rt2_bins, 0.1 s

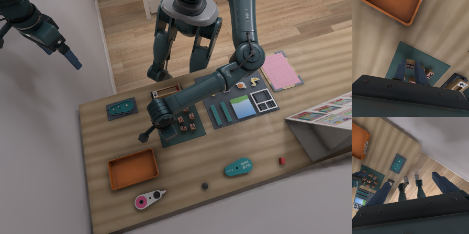R 568 -103 1104, 0 0 -100, 0 -100 0, 110. L 564 237 845, 0 1 -100, -50 -87 -1, 23. Base. Camera 707 397 1532, -30 -22 -93, -50 87 -4

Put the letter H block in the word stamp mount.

0 128 128 128 128 128 128 0 122 123 133 128 129 125 221 128 128 128
